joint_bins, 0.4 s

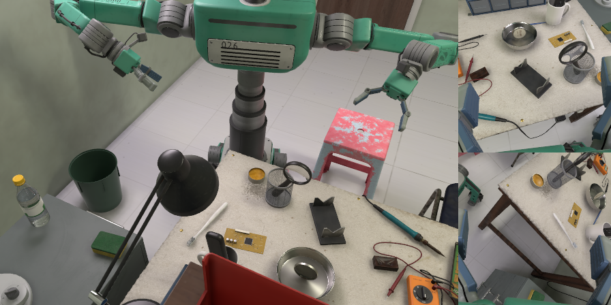R joints 149 82 44 130 -40 -54 103, 358 -255 1028, 10 79 -60, 90 18 39, 116. L joints 141 99 59 133 94 47 18, 443 375 1048, 73 -50 -47, -46 -87 20, 116. Torso joints 220. Camera 1307 87 1710, -71 -9 -70, -14 99 1

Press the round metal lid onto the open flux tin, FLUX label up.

128 128 128 128 128 128 128 255 128 128 128 128 128 128 128 255 128
